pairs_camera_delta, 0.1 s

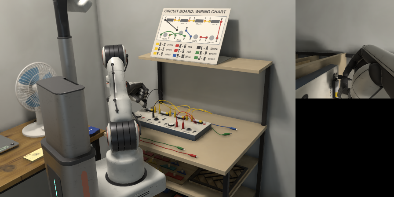R -4 40 1972, 74 65 18, 7 -34 94, 0, tips 25 52 154, 26 79 157, 9 64 90, -14 61 80, -31 59 72. Camera 1519, -5 -94 -34

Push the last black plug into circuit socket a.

position x=+5 y=+2 z=+4 thumb thumb_x=+1 thumb_y=+4 thumb_z=-1 index index_x=+1 index_y=-4 index_z=-2 middle middle_x=+0 middle_y=+0 middle_z=+0 ring ring_x=+0 ring_y=+0 ring_z=-1 little little_x=+0 little_y=+0 little_z=+0
